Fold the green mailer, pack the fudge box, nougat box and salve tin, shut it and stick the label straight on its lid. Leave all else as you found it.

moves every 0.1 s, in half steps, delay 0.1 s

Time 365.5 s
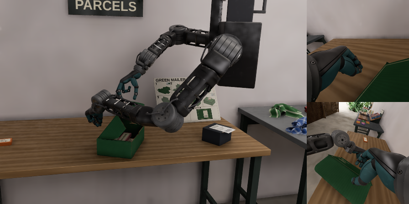C514 R473588605507595469400506495045t515517624i524577625m506577625r490540566e536515699 L436624610517592537579510440000t516457624i524448626m506451625r490459560e517586522

R507526496500500506500 L512532498
R509526495501500510500 L511522496r500500501
R515528495504500520500e497522499 L514518497
R517528494508500529500 L514512497e508504493
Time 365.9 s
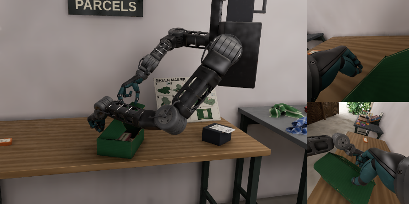C514 R474594604502595469400501495045t515517624i524577625m506577625r490540566e535519699 L438631610516592537580510441000t516458623i524449626m506451625r490459560e520588521

R519528494508500535500
R520530496508500537500
R518526496508500537500
R514530497508500537500t500500501e503554497 L498500501
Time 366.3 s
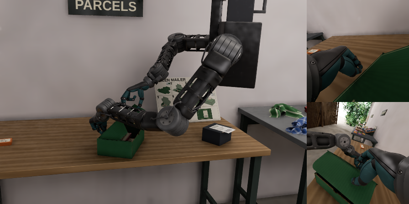C514 R477599603480595474403478495046t515516624i524577625m506577625r490540566e536527700 L440633610516592537580510441000t516458623i524449626m506451625r490459560e521589520

R512532498508500537500e501552489 Lm500500499
R510534499508500535500t499501501e500550487
R506536500506500530500t499502500e502550487 Lm500499500
R498536501505500522500t499503500e503542489
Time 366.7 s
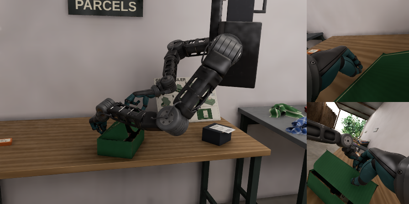C514 R479605602457588478411454493048t516514625i524577625m506577625r490540566e536538698 L440633610516592537580510441000t516457623i524449626m506451624r490459560e521589521

R488530502501500510500e499522490 Li499502499
R478526505499500496500
R471522508497500486500t499502499
R475520508497502486500
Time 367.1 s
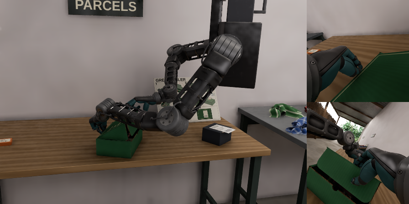C514 R478611602450584479415448492046t515516625i524577625m506577625r490540566e536543696 L440633610516592537580510441000t515457623i524449625m506450625r490459560e521589521

R489524506501502502500t499503499
R509530501507500521500
R519534500509500533500e504546482
R521530499508500535500t498504500
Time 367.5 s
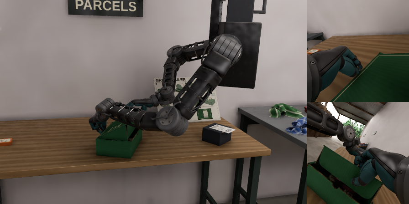C514 R476615603450584479415447492047t516515624i524577625m506577625r490540566e537546695 L440633610516592537580510441000t515457623i523449625m506450625r490459560e521589521

R520526498507500534500
R518522498507502527500
R511512501503502516500t498505500r500499500 Lt500499499
Rt498504500r500499500
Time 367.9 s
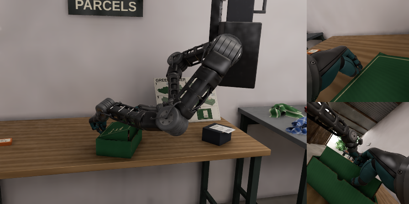C514 R480619602432572483429430489046t515516624i524577625m506577625r490541566e538555691 L440633610516592537580510441000t515457623i524448625m506450625r490459560e521589521

hold
R495502504t498502500 Lm499500500
hold
R493500504501500496500t498501500
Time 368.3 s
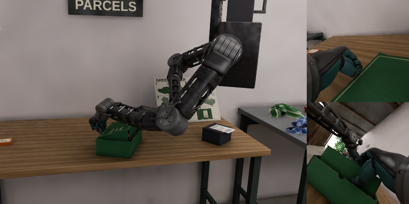C514 R481620602431570483431429490044t515518624i524577625m506577625r490540566e538556691 L440633610516592537580510441000t515456622i524448625m505450625r490459560e521589521

R489496506498496482500
R487492506496494470500t499500500r500501500e496456525
R494492506494496462500e495454523
R499496504493498460500r500501501e496458518
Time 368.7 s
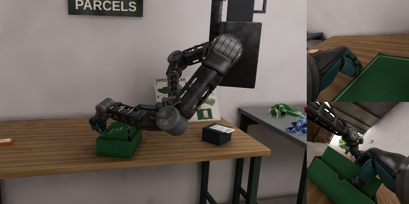C514 R480619602442579479422439489046t515516625i524578625m506577625r490540565e538552693 L440633610516592537580510441000t515456622i524448625m505450625r490459560e521589521

R505502503493500460500
R509504501493500460500i499499500 Lm501501500
R510508499493500460500t501499500m500498500e493466504
R508508497493500460500m500496499e490462501
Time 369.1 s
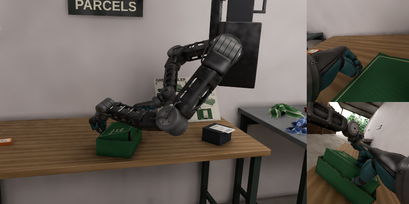C514 R482619602466591475408463491046t514518625i524577625m506581626r490541566e537545697 L440633610516592537580510441000t515457622i523448625m505450625r490459560e521589521

R508510497495500460500m500495499e489462497 Lt500499500
R506510498493500460500m500494499e487462494
R502512499493500460500e483456487
R500514500494500462500
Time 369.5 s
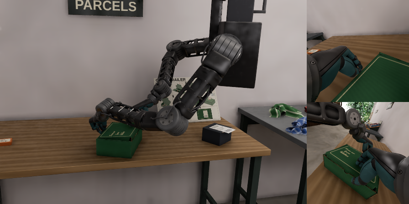C514 R484622602492595471401489492045t515517625i523577625m507578625r490541566e535537696 L440633610516592537580510441000t515457623i523449625m506450625r490459560e521589521

R500516500495500472500
R500516500497500484500
hold
R500498500 L498496501
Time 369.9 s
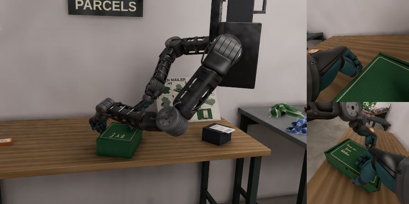C514 R484624602508595468401506492044t515517625i523577625m507575624r490541566e533532694 L440633610516592537580510441000t515457623i523449625m506450625r490459560e521589520

R504478501m499501501 L487484500500498500500
R506460498501500504500 L477466501500494500500
R502448499m500502500 L475440502m500501499
R504448499501500504500e503462508 L484420501500496500500
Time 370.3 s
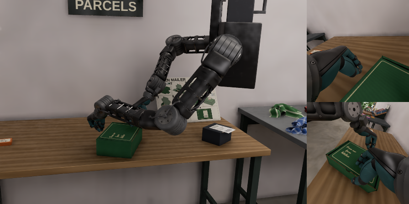C514 R485619602507595469400505492044t515517625i523577625m506576625r490541566e533530695 L437628610515591537581510443000t515458623i523449625m506450625r490459560e520588521

R506448498501500504500 L491408499
R506456498 L498414501
R502476499 L500448500
R500490500
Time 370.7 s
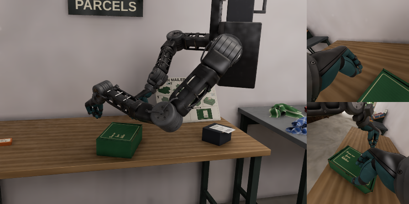C514 R486609601505595470400503492045t515517625i523577625m506577625r490541566e534523697 L435611610515592537582510444000t515458623i523449625m506450625r490459560e516585520

hold
hold
B499499501
B495497505
B486492513
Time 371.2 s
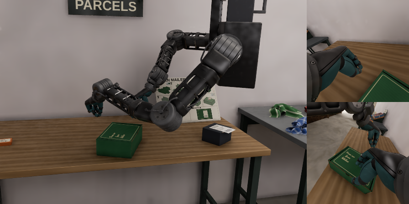C514 R486609601505595470400503492045t515517625i523577625m506577625r490541566e534522697 L435610610515592537582510444000t515458623i523449625m506450625r490459560e515584520

B477487522
B468482530
B460478536
B452475543
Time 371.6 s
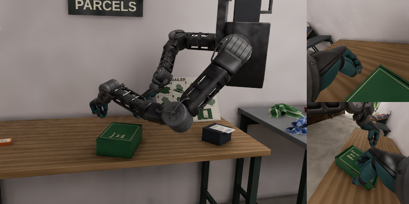C514 R495609598507595470401503486045t515517625i523577625m506577625r490541566e537522695 L444610603513592538585510448000t515458623i523449625m506450625r490459560e529584518

B445474548
B440474552
B436475555
B433477556
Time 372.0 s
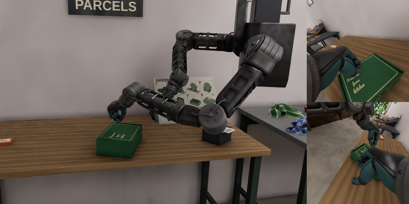C514 R519609589511595471404503473045t515517625i523577625m506577625r490541566e548522691 L468610587508592539591510460000t515458623i523449625m506450625r490459560e563584514

B432480556
B433483555
B436486553
B441489549
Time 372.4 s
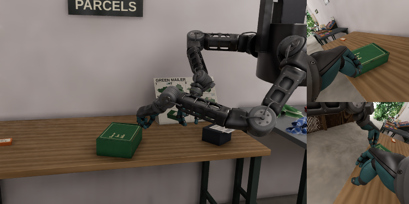C514 R551609578516595473409503458045t515517625i523577625m506577625r490541566e563522684 L500610569501592540596510475000t515458623i523449625m506450625r490459560e606584512

B447493543
B454496537
R497500499498500501500 Lt500498500 B463497530
B472498523
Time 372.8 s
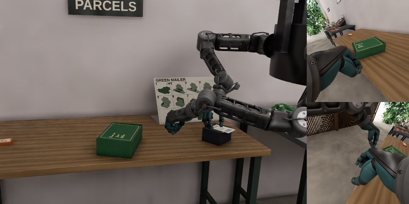C514 R578609570519595476416503447045t515517625i523577625m506577625r490541566e576522677 L529610554496592540599510488000t515458623i523449625m506450625r490459560e641584512

B483500514
B493500506
hold
hold
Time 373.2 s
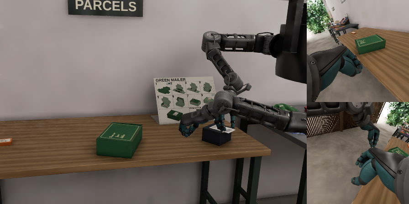C514 R588609568520595476418502443045t515517625i523577625m506577625r490541566e581522675 L540611549494592540599510493000t515457624i523449625m506450625r490459560e654584512

hold
hold
hold
hold
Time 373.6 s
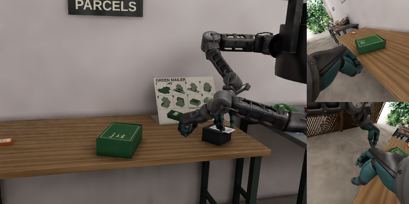C514 R587609568520595476418502443045t515517625i523577625m506577625r490541566e580522675 L539610550494592540599510493000t515457624i523449625m506450625r490459560e654584512

hold
hold
Lt499500499i500499500
Lt499512502i502486503m499507492
Lt499532504i500469504m499512475r500500502
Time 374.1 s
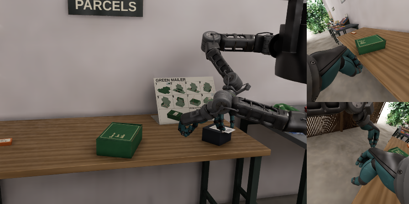C514 R587609568520595476418502443045t515517625i523577625m506577625r490541566e580522675 L539610550494592540599510493000t515457623i524448625m506450625r490459560e654584512

Lt498538503i495456500m500509459r500501504
Lt501538499i491462496m501500462r500501505
Lt501527496m501496478r500501504
Lt501518496i495486496
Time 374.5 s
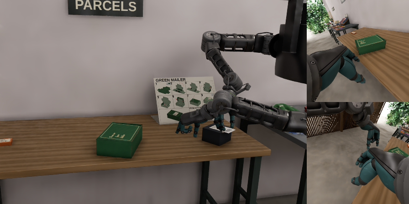C514 R587609568520595476418502443045t515517625i523577625m506577625r490541566e580522675 L539610550494592540599510493045t514494627i520408628m505461585r490460564e654584512

Lm500498496
hold
hold
R469500533497502505500t500504500i500497500m500497500 L537504523500506513500t500494501i500506501
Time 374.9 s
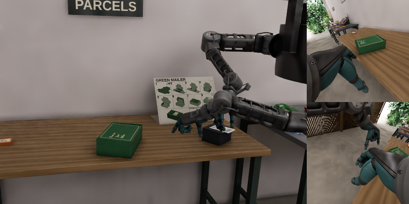C514 R587609568520595476418502443045t515517625i523577625m506577625r490541566e580522675 L539610550494592540599510493071t515512623i515395624m506457575r490460566e654584512

R440502566496504512500t500505500i500495500m500495500 L575508549501510527500t500484502i500517502
R428504589496506514500t500505500e513498589 L598514567502512533500t500484501i500517501
R428504587496504514500t500505500i500495500m500496500e517496583 L598514567503512535500t500488500i500513500
R421502581494504515500t500504500i501496500m500496500e521502584 L592510560503514535500t500490500i500512500
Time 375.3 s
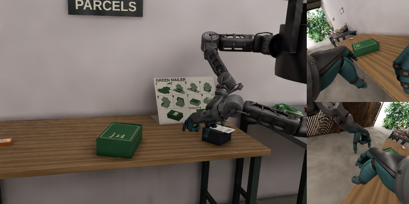C514 R577610579513595473417496445037t515521625i523573625m506573625r490541566e582523687 L551612558483590541596524487051t515499625i515409625m506457575r490460566e668590511

R422504583496506514500t500505500i501496500m500496500e525508582 L592510560502514533500t500487500i500513500
R427504585496506514500t500505500i500495500m500496500e527508575 L594512562502514533500t500487500i500513500
R426502583496506514500t500505500i500495500m500496500e530506570 L594514562502514533500t500490500i500505500
R424502582494504515500t500505500i500495500m500496500 L594514562503514535500t500493500i500505500
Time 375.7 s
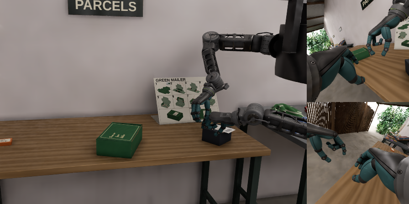C514 R561610596502595470416486448027t515526625i524568625m506568625r490541566e587524703 L569613570465583544586547480029t515485625i515424625m506457575r490460566e690594510

R422502583494504515500t500505500i500495500m500496500 L592512562503514535500t501495499i501509499m500500499r500500499
R425502584497506516500t500505500i500495500m500496500e535514554 L592512560502512533500t500498500i500503500r500499500
R425504584497506516500t500505500i500495500m500496500 L591514558502512533500t501490498i501510498r500500499
R424504582494506515500t500505500i500495500m500496500 L592514560502514533500t499500500i499497500m500499500r500500501
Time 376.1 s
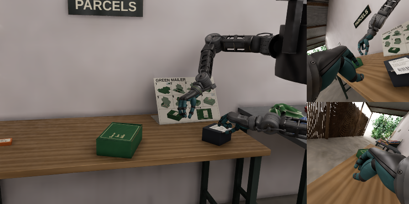C514 R544610613492594467416475451015t515532625i524562625m506563625r490541566e594526716 L588615583450572549570567473018t516477624i516431625m506457574r490460565e705591507

R425504584494506515500t500505500i500495500m500495500 L592514560502514533500
R426502583494504515500t500505500i500495500m500495500 L589514559502514533500i499495501
R425502584496504514500t500505500i500495500m500495500 L585518558504514530500
R424502582496506514500t500505500i500495500m500495500 L558532554502512525500
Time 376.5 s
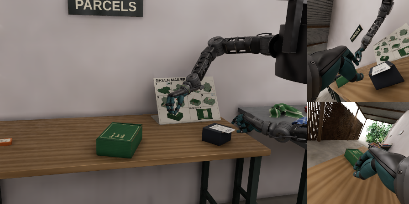C514 R528611629481591463418465455004t515538625i524556626m506558625r490541566e601532725 L606617596439558555549581469019t515477624i515429625m506456574r490460566e710586502

R428502576496506514500m500495500 L527546550502508518500
R454502553497504509500i499499500m500499500 L497554541501504510500
Rt501511496i498494498m500496498r500500499 L482552529
Rt502524489i497488495m499490494r500500497 L484534514
